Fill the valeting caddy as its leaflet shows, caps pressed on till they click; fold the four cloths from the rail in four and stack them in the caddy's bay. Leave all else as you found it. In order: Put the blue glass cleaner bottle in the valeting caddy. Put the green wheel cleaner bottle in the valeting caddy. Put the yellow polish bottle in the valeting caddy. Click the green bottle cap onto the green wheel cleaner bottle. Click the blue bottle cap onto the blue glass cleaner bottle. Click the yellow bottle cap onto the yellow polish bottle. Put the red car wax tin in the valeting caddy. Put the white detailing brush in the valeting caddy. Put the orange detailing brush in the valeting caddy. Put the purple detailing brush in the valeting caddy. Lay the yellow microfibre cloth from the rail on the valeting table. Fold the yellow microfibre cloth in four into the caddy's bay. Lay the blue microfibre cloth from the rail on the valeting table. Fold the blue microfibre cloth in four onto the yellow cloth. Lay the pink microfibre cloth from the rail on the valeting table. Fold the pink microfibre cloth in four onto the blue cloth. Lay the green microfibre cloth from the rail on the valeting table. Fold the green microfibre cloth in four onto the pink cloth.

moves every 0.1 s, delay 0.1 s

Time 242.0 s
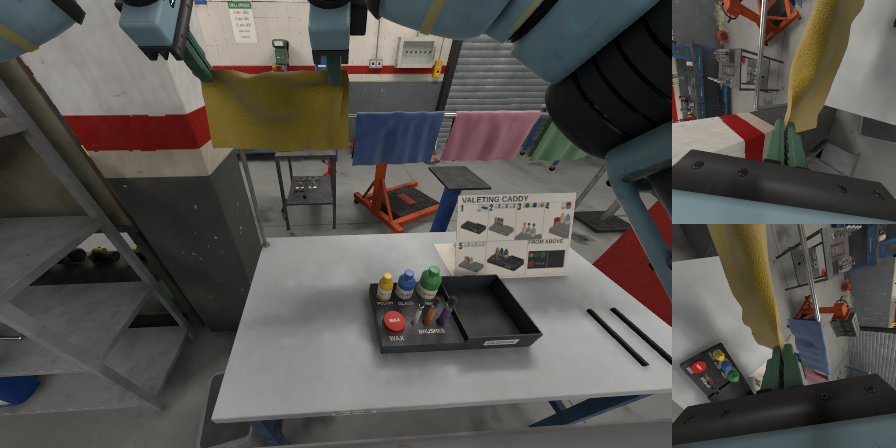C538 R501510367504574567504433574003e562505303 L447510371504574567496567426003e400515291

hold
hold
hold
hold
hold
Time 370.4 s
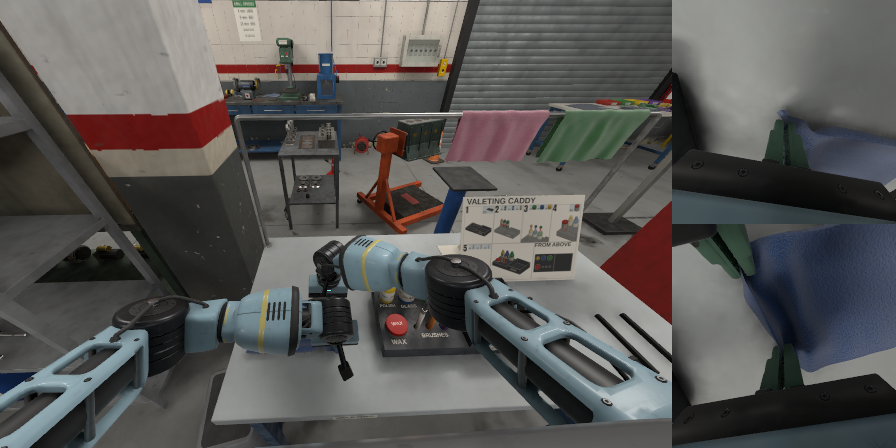C538 R493663350492599491400491495004e552580308 L501663322499598521400500496004e428592296

R501492501500500496500 L497493500
R501490500501500496500 L497490500
R501490500500500497500 L498490499
R500490500500500497500 L498490500
R500489500500500497500 L498489500
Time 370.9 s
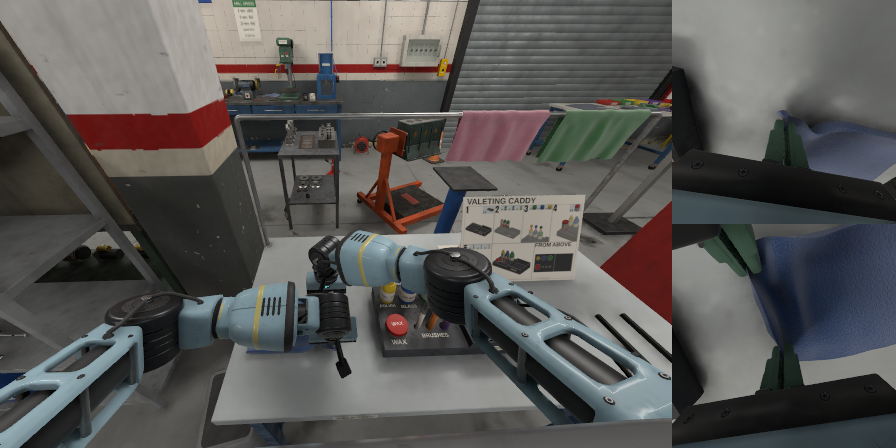C538 R494658350498600491400497495004e551577309 L500658322499598521400500496004e426590296

R499488499500500498500 L496488500
R500488499 L496488499
R499488499 L496487500
R499486500 L497486500
R499485500 L496485500
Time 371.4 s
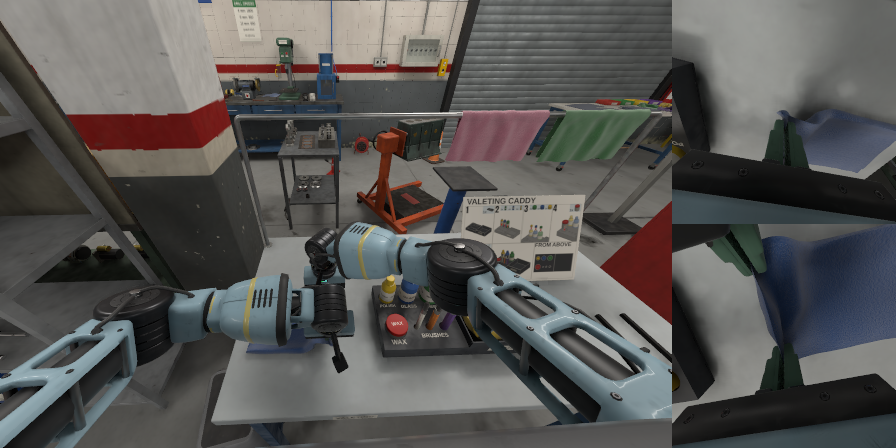C538 R493651349500600491400500495004e552573310 L498651322499598521400500496004e423588297

R500486500 L496486500
R499490500 L496490500
R499494500 L498494499
hold
hold
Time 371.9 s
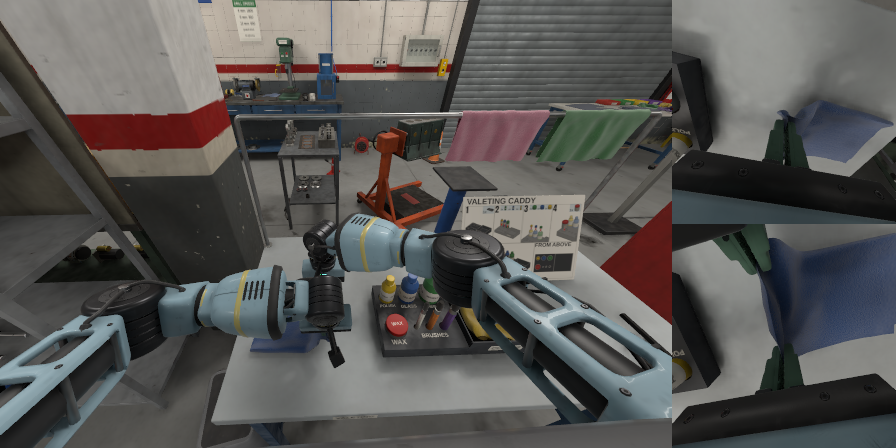C538 R493646349500600491400500495004e553570311 L497646322499598521400500496004e421585298

L500500500
hold
hold
L500501500
hold
L500502500
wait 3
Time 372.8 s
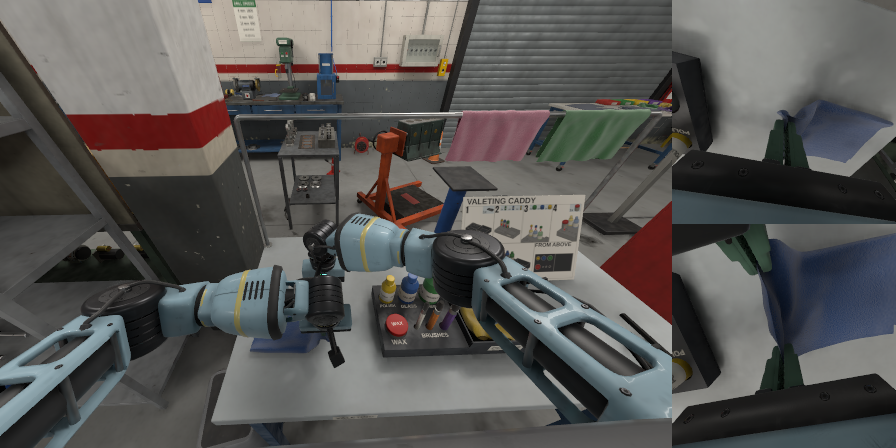C538 R493646349500600491400500495004e553570311 L497646322499598521400500496004e421585298

hold
R500497500 L500496500500500499500e498495501
R499492500500500501500 L499492500500500498500e495494502
R499484500500500503500 L498485500500500497500e491493501
R498480500499500504500 L497479500500500496500e488492500
R497471501500500505500 L497472501501500494500e486489500
R496470500499500506500 L496470500500500494500e484488500
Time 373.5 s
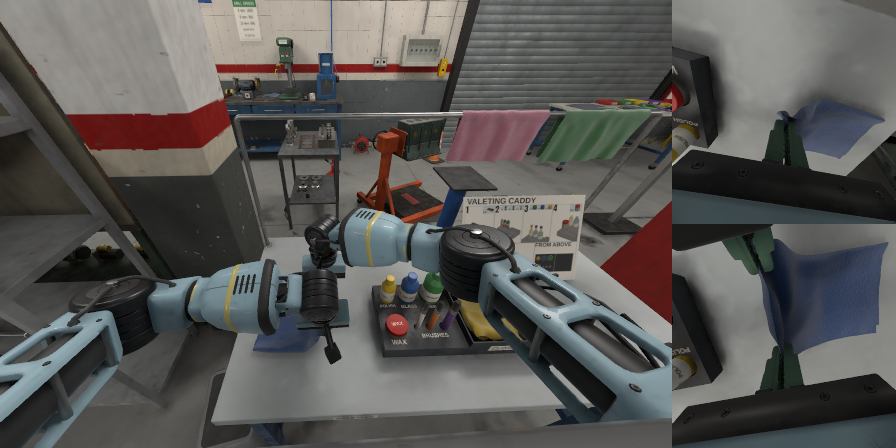C538 R492640350496600491400496495004e556567312 L496640322503598521400504496004e417582298

R497469500499500506500 L496469500500500494500
R497468500499500506500 L496467500500500494500
R496467500500500506500 L496467500500500494500
R497467500500500506500 L496466500500500494500
R498466501499500507500 L498466500500500493500
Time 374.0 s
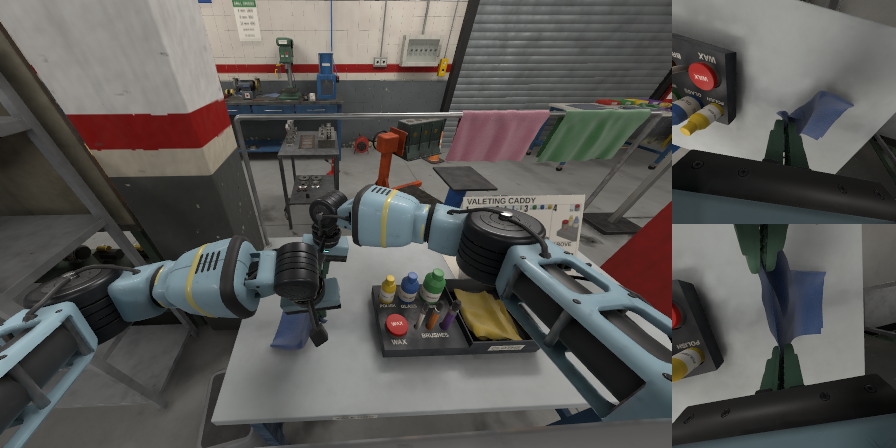C538 R491622349485598491401485495004e563560314 L494623322514597521401515496004e409576298

R500465501499500507500 L500465501501500493500
R502464501500500507500 L502464501501500493500e492484501
R503462500499500507500 L504462500500500493500
R504462500499500507500 L504462500500500493500
R504462500499500507500 L504462501500500493500
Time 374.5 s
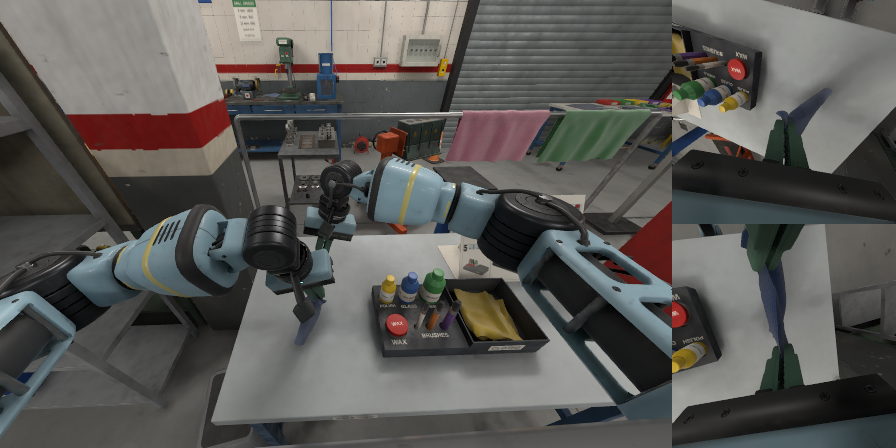C538 R491603350473596490404473495004e571553314 L494603322526594522404528496004e404568298

R504462501499500507500 L504462501500500493500
R504461501500500508500e513484498 L505461500500500493500
R504461501500500508500 L504461500500500493500
R504460500500500507500 L504461500501500493500
R504461501499500507500 L504461501501500492500
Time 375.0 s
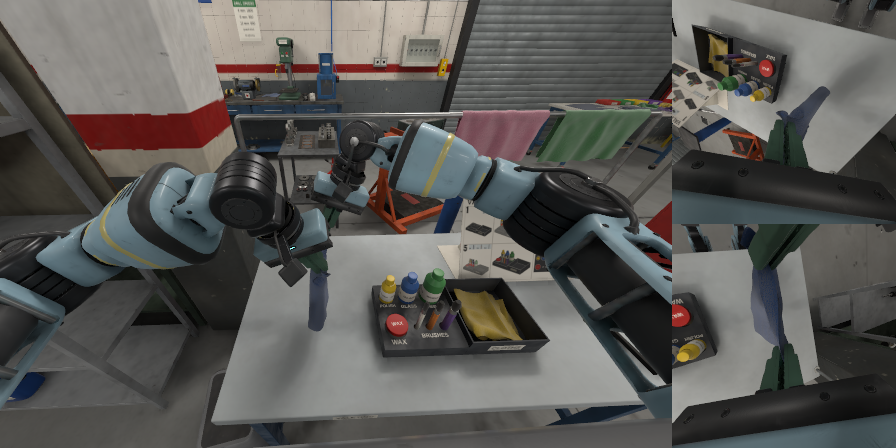C538 R493582350460591490409460495004e578545313 L496582322538590522408540496004e403561299

R504462501499500507500 L505462501500500492500
R504465501500500506500 L504465501500500494500
R504470500500500506500 L503470500500500495500
R502479500 L502479500500500496500
R501487501499500502500 L502487500500500497500
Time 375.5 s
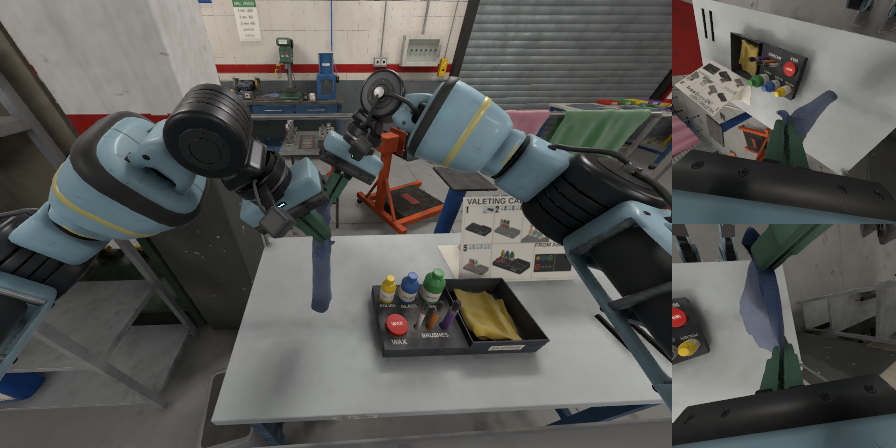C538 R495563350450586489414449496004e582539312 L498563322549584523414551496004e404554300

R499494500500500502500 L501494500
hold
hold
hold
R500500500
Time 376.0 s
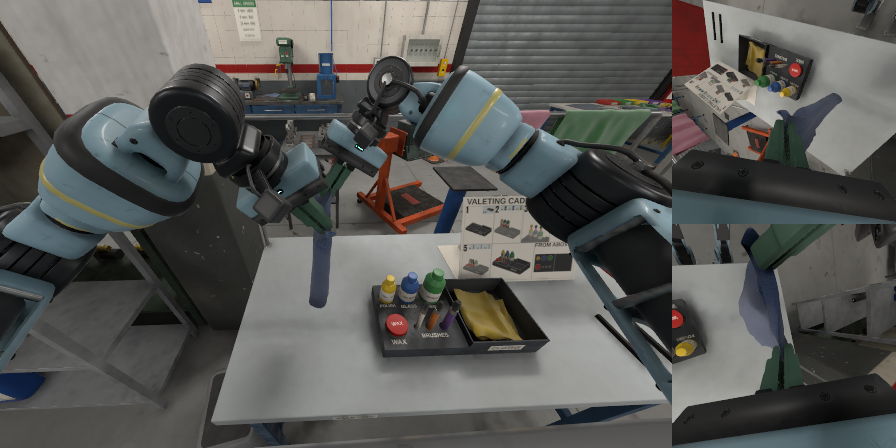C538 R496559350448584489415447496004e582539312 L499559322551583522415553496004e404553300

hold
hold
hold
hold
hold
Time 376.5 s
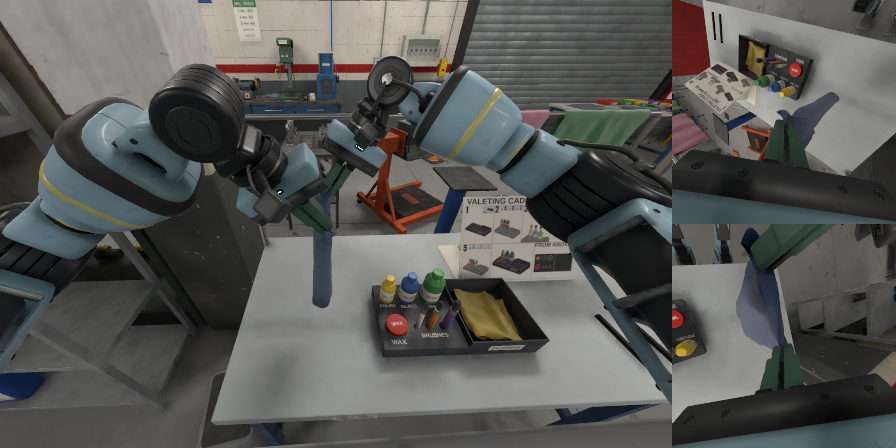C538 R496559350448584489415447496004e582539312 L499559322551583523415553496004e404553300

hold
hold
hold
hold
hold
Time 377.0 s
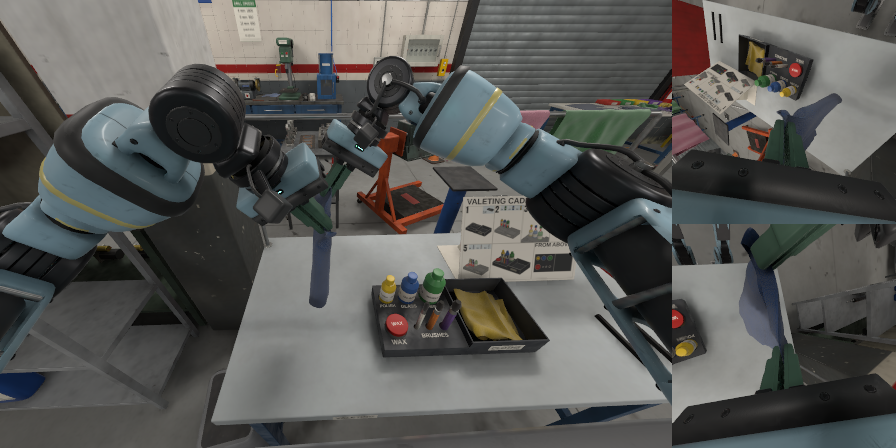C538 R496559350448584489415447496004e582539312 L499559322551583523415553496004e404553300

hold
hold
hold
hold
B500499500
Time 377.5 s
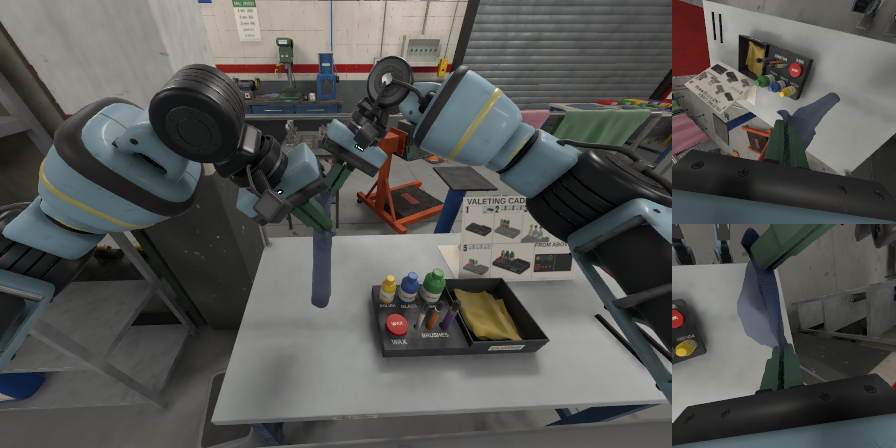C538 R496559350448584489415447496004e582539312 L499559322551583523415553496004e404553300

B500497500
B500494500
B500490500
B500487500
B501485500
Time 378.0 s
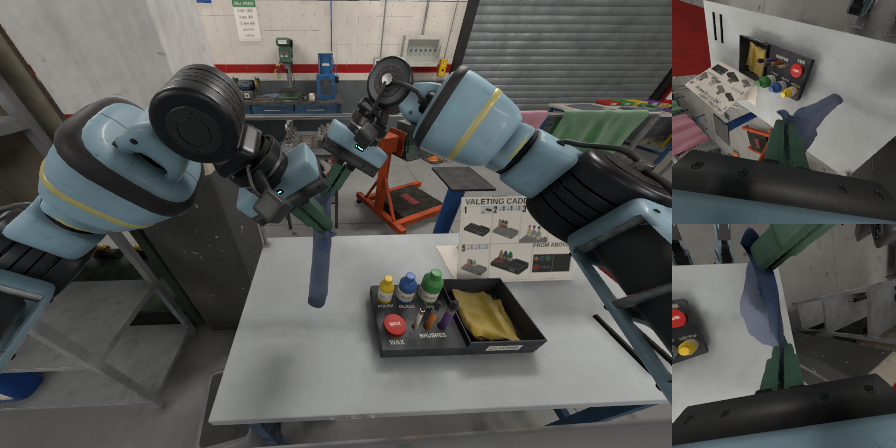C538 R496559350448585489415447496004e583539312 L499559322551583523415553496004e405553300

B501482499
R500500501 B501480499
B500477500
L501500500 B500475500
B500472500
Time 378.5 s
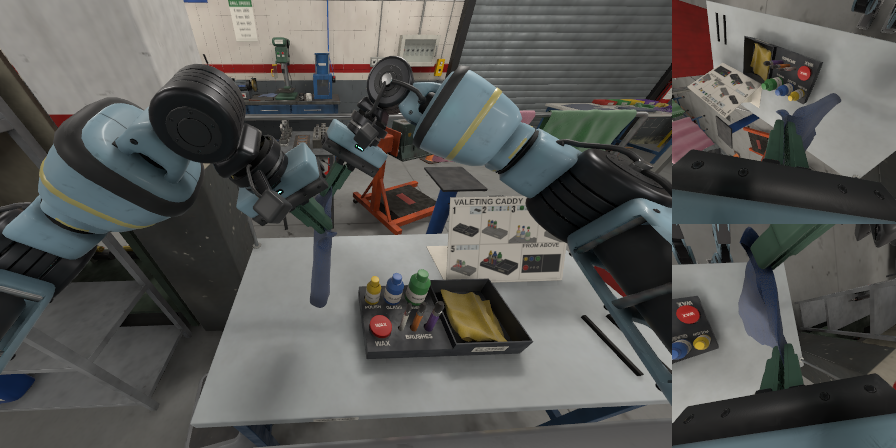C538 R496559350448584489415447496004e582539312 L499559322551583523415553496004e404553300

B501470499
B501468499
B501467499
B501465500
B501463500
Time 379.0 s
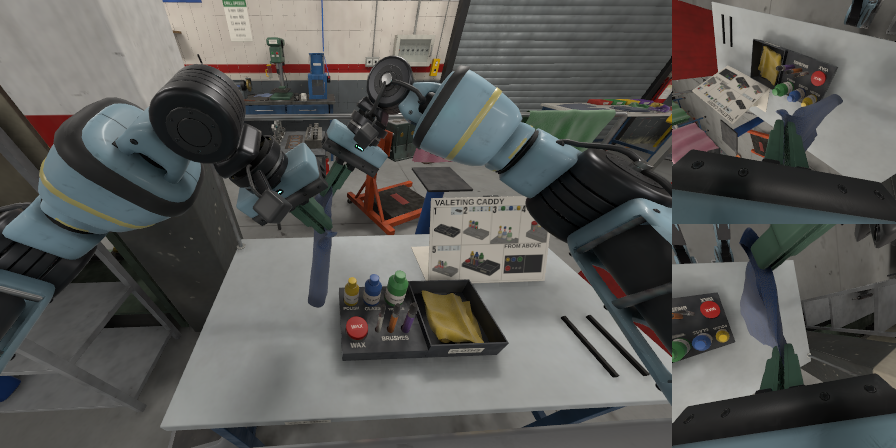C538 R496559350448584489415447496004e582539312 L499559322551583523415553496004e404553300

B501462499
B501461499
B501461499
B501461499
B501460499
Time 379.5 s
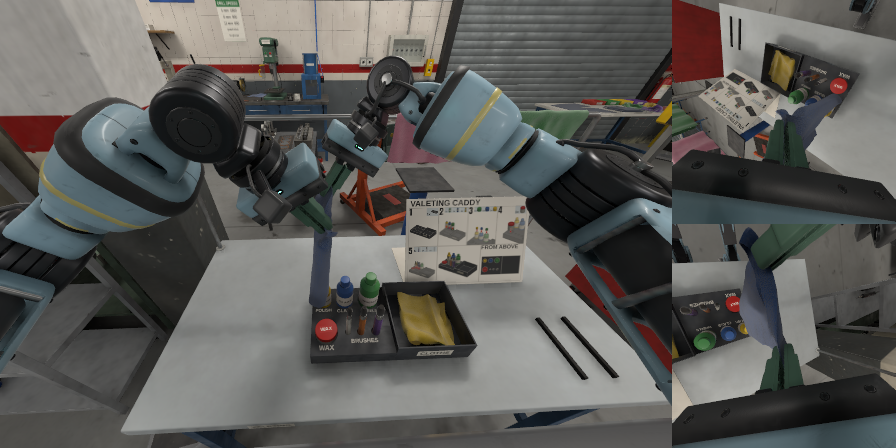C538 R496559350448584489415447496004e582539312 L499559322551583523415553496004e404553300

B501460500
B501460500
B501461499
B500461499
B500462499
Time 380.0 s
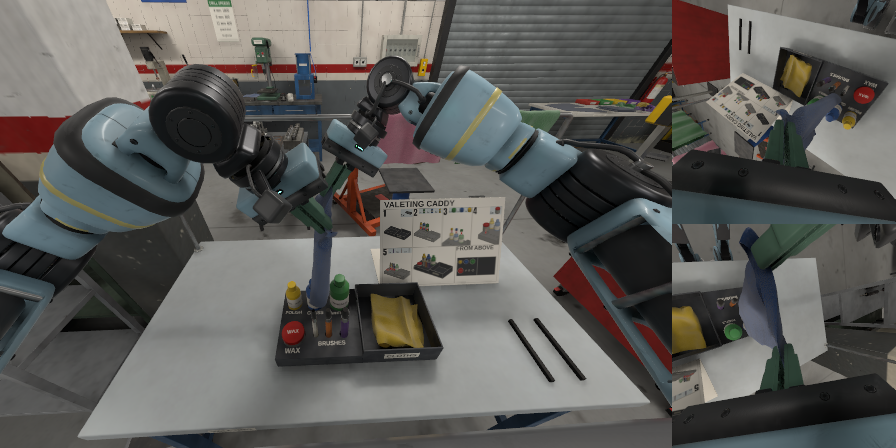C538 R496559350448584489415447496004e582539312 L499559322551583523415553496004e404553300

B501463500
B501464500
B501466499
B501468499
B501470499
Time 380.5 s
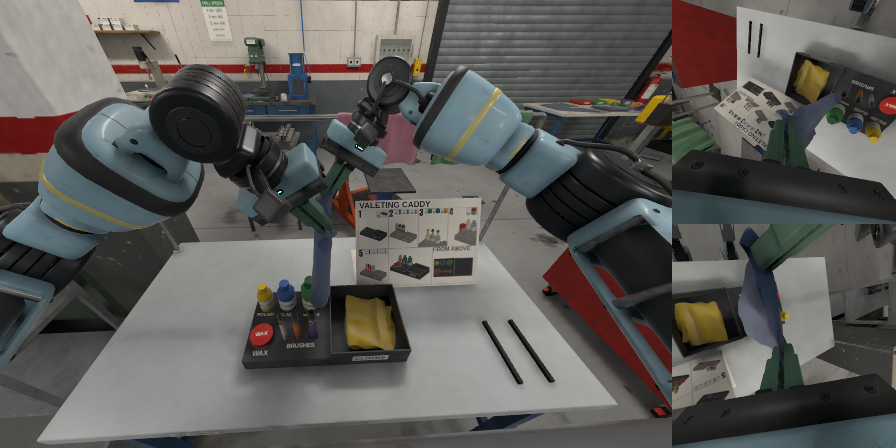C538 R496559350448584489415447496004e582539312 L499559322551583523415553496004e404553300

B501471500
B500474500
B500476500
B501479499
B501481499
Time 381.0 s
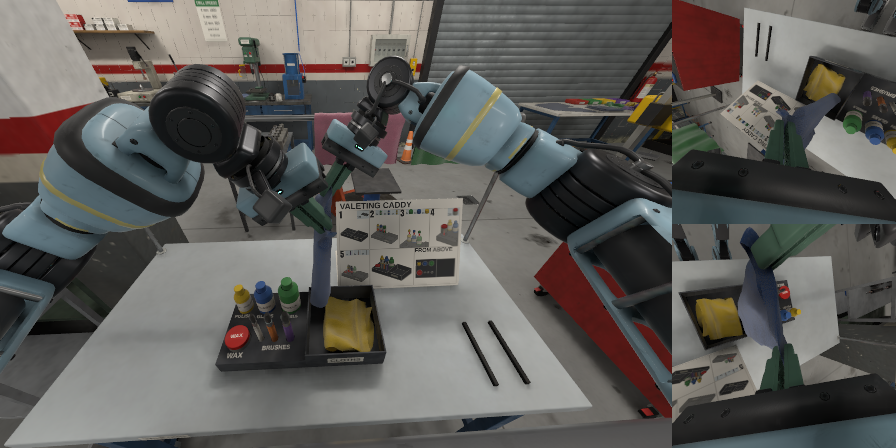C538 R496559350448584489415447496004e582539312 L499559322551583523415553496004e404553300

B500484500
B500487500
B500490500
B500493500
B500496500
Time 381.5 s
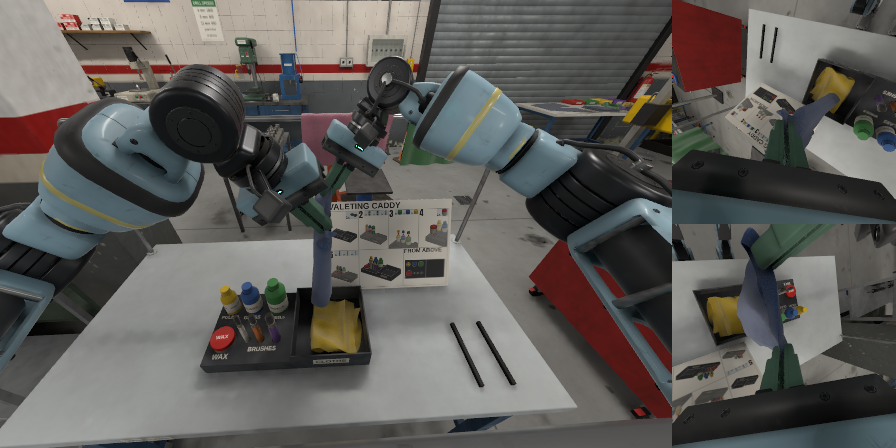C538 R496559350448584489415447496004e582539312 L499559322551583523415553496004e404553300

hold
hold
hold
hold
hold
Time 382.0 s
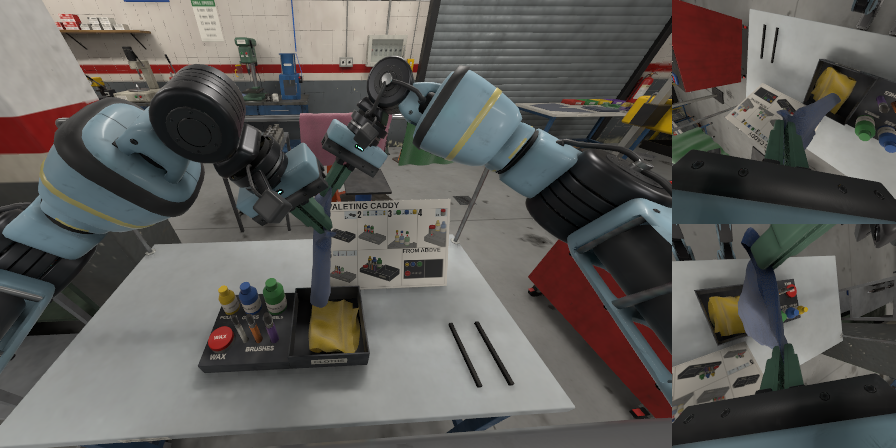C538 R496559350448584489415447496004e582539312 L499559322551583523415553496004e404553300

R502503500500500499500 L502503500500500501500
R505506500500500498500 L505506500500500502500
R509512499500500496500 L509511499500500504500
R513517499500500494500 L513517499500499506500
R517522499500500493500 L517522499500499507500
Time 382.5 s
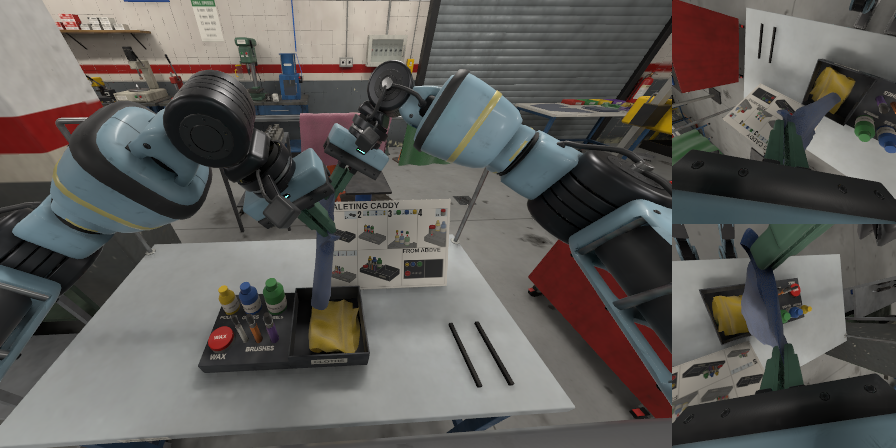C538 R498562350450586489414450496004e583539312 L501562322548585522413550496004e407553301

R519524498500499492500 L519524499499500508500
R519525498501499491500 L519524498499500508500
R518524499501500491500 L517523498500499508500
R515524499500500491500 L515523498500499508500
R513524499500499491500 L513523499500500508500
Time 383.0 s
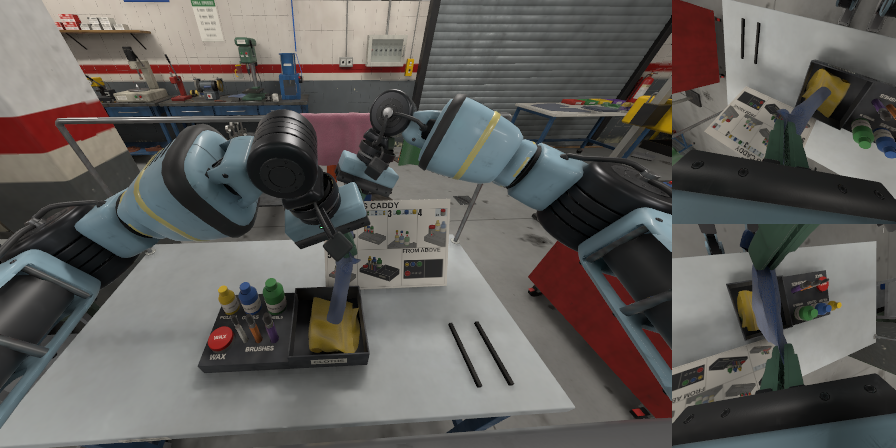C538 R507574349464593490407463495004e587542311 L510575321535591523407537495004e418554305

R510524500501500492500 L510524500499500508500
R508525500501500493500 L508525500499500508500
R506525500500500493500 L506525501500500507500
R504524500500500493500 L505524501500500507500
R503521501501500493500 L504522500499500506500
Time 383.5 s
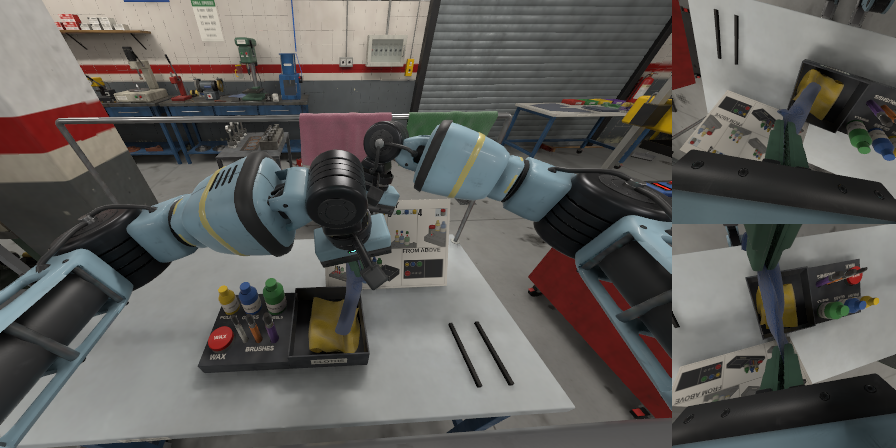C538 R512588349478597490403477494004e587545311 L515588321521595522403523494004e428556307

R503518500501500494500 L503518500499500505500
R502513500500500496500 L502513500500500504500
R501508500 L501508500
R501503500500500499500 L500503500500500501500
hold
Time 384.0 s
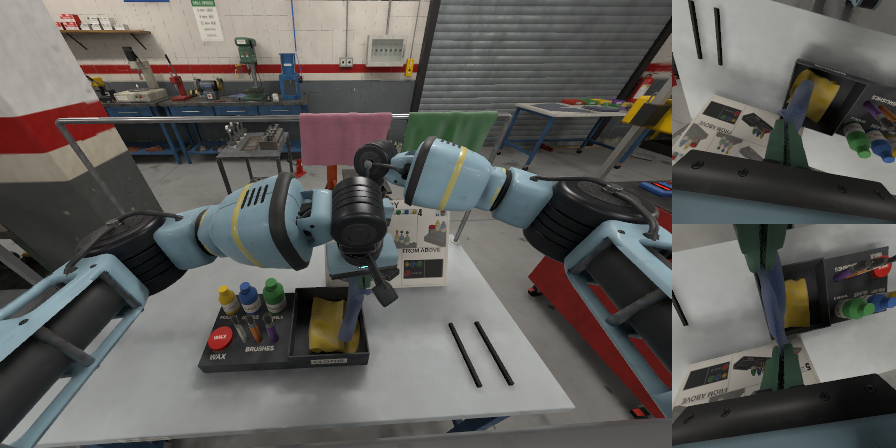C538 R513596349486599490401486494004e585548312 L517596322513597522401514494004e433558307

L500500500
R500500500
hold
hold
L500499500
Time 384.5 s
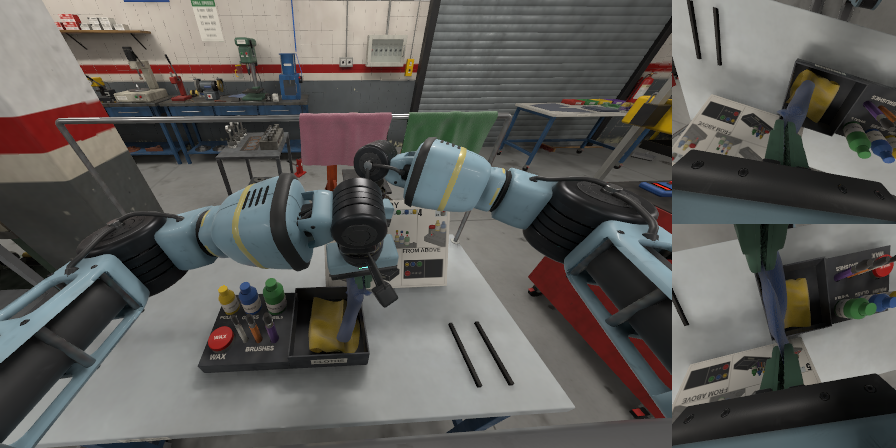C538 R514596349487599491401486494004e585548312 L517597322513597522401514494004e433558307

hold
hold
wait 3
R501501500 L501500500
R502501500500500499500 L503501499500500501500
R504503499 L505503499
